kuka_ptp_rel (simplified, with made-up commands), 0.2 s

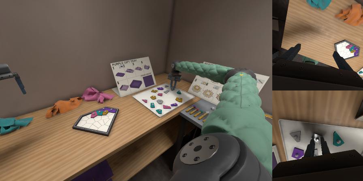R joints 40 92 -49 66 -84 82 55, 530 -1038 36, 0 1 -100, -99 -15 0, 20. L joints 105 25 -89 92 -77 96 -112, 788 -9 295, 0 0 -100, 0 -100 0, 110. Torso joints 546. Base. Camera 122 -74 552, 59 -64 -49, -74 -68 0

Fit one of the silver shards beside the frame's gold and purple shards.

R: PTP_REL {A1 -0.43, A2 -0.26, A3 -0.26, A4 -0.25, A5 0.16, A6 -0.69, A7 -0.11}
